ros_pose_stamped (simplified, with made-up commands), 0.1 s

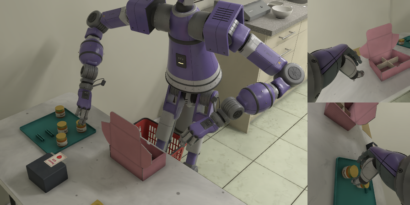R 366 -347 78, 24 -26 -93, 73 68 0, 57, tips 15 10 124, 23 82 126, 6 83 125, -10 40 66. L 361 206 176, 15 -43 -89, -92 27 -29, 25, tips 15 -27 124, 23 -67 125, 6 -67 125, -10 -40 66. Base. Camera 1358 671 1054, -72 -44 -54, -54 84 2
right_pose: {position: {x: 0.3658, y: -0.3475, z: 0.0775}, orientation: {x: 0.394, y: 0.901, z: -0.073, w: 0.166}}
right_gripper: {position: 0.0572}
right_thumb: {thumb_x: 0.0153, thumb_y: 0.0104, thumb_z: 0.1245}
right_index: {index_x: 0.0235, index_y: 0.0824, index_z: 0.1257}
right_middle: {middle_x: 0.0064, middle_y: 0.0829, middle_z: 0.1254}
right_ring: {ring_x: -0.0100, ring_y: 0.0403, ring_z: 0.0658}
left_pose: {position: {x: 0.3610, y: 0.2062, z: 0.1757}, orientation: {x: 0.560, y: -0.794, z: 0.226, w: 0.063}}
left_gripper: {position: 0.0251}
left_thumb: {thumb_x: 0.0151, thumb_y: -0.0268, thumb_z: 0.1239}
left_index: {index_x: 0.0233, index_y: -0.0668, index_z: 0.1249}
left_middle: {middle_x: 0.0064, middle_y: -0.0668, middle_z: 0.1249}
left_ring: {ring_x: -0.0101, ring_y: -0.0402, ring_z: 0.0664}
base: {forward: 0.0000, left: 0.0000, turn_left: 0.000}

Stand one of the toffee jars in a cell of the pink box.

right_pose: {position: {x: 0.3656, y: -0.3472, z: 0.0607}, orientation: {x: 0.394, y: 0.901, z: -0.073, w: 0.166}}
right_thumb: {thumb_x: 0.0153, thumb_y: 0.0104, thumb_z: 0.1244}
right_index: {index_x: 0.0235, index_y: 0.0825, index_z: 0.1257}
right_ring: {ring_x: -0.0100, ring_y: 0.0403, ring_z: 0.0659}
left_gripper: {position: 0.0249}
left_thumb: {thumb_x: 0.0152, thumb_y: -0.0265, thumb_z: 0.1240}
left_index: {index_x: 0.0233, index_y: -0.0670, index_z: 0.1249}
left_middle: {middle_x: 0.0064, middle_y: -0.0670, middle_z: 0.1249}
left_ring: {ring_x: -0.0101, ring_y: -0.0395, ring_z: 0.0658}
base: {forward: -0.0001, left: 0.0002, turn_left: 0.000}
